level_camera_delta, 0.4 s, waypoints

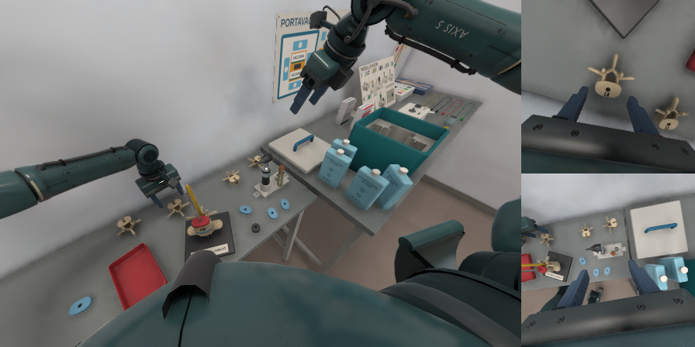R 111 189 427, -28 91 30, 74 1 68, 66. L -320 503 367, -1 100 1, -70 0 -72, 66. Base. Camera 564, 0 72 70, 100 0 0

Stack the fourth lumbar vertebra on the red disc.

R500500500 L501541500500501500500 B500500500
